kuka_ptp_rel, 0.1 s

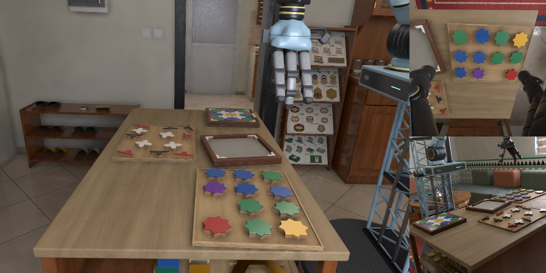R joints -17 30 23 103 -15 50 -43, 597 368 303, 0 0 -100, 0 100 0, 145, tips 0 -85 176, 30 125 157, 0 83 179, -30 125 157. Torso joints 586. Base. Camera 788 1174 466, 0 -94 -34, -100 -2 4

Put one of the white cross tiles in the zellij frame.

PTP_REL {A1 1.56, A2 0.52, A3 -0.33, A4 0.07, A5 -0.18, A6 -0.60, A7 -1.70}
GRIP(127.9)
SET_thumb({thumb_x 0.0, thumb_y 2.2, thumb_z 0.0})
SET_middle({middle_x 0.0, middle_y -3.7, middle_z 0.0})
